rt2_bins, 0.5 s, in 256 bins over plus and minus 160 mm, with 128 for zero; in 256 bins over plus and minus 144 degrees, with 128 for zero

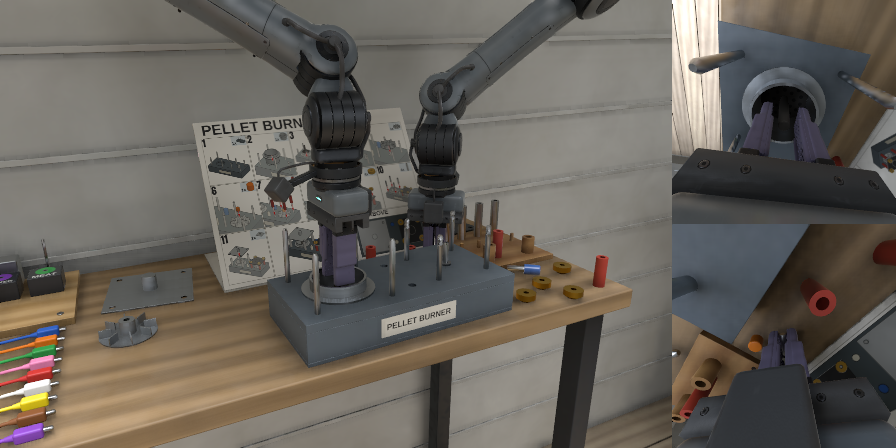R 381 -198 14, 0 1 -100, 66 75 1, 9. L 247 52 86, 0 1 -100, 100 3 0, 28. Base. Camera -367 312 373, 88 -37 -31, -40 -92 -3

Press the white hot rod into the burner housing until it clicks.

0 118 142 185 132 127 140 255 129 124 179 118 128 128 167 128 128 128
